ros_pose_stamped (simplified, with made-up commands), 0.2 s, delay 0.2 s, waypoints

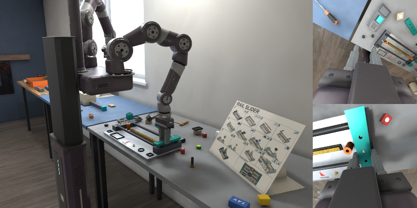R 262 -260 70, 0 0 -100, 0 -100 0, 33. L 302 350 388, 0 0 -100, 35 -94 0, 32. Base. Camera -502 -1185 567, 59 77 -24, 79 -61 -1
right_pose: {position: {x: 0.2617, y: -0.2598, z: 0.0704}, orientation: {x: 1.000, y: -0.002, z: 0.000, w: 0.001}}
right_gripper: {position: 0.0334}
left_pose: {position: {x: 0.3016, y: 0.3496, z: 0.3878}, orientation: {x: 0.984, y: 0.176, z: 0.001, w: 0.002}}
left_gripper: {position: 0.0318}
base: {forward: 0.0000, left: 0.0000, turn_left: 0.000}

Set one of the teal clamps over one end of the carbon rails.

right_pose: {position: {x: 0.2611, y: -0.2594, z: 0.0683}, orientation: {x: 1.000, y: -0.002, z: 0.001, w: 0.001}}
right_gripper: {position: 0.0004}
left_pose: {position: {x: 0.3020, y: 0.3495, z: 0.3877}, orientation: {x: 0.984, y: 0.176, z: 0.000, w: 0.002}}
base: {forward: -0.0006, left: 0.0007, turn_left: 0.000}
